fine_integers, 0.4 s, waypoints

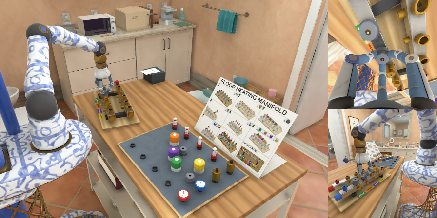R 428 343 105, -1 0 -100, 40 -92 -1, 27, tips 0 -21 146, 19 11 146, -18 10 146. Base. Camera -25 -960 801, 47 71 -52, 83 -55 1
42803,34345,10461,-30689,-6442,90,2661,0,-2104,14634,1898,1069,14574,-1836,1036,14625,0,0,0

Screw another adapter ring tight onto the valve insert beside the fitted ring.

42869,34274,10142,-30456,7519,182,1196,0,-475,13896,-107,199,13502,35,-315,13523,4,-8,-4
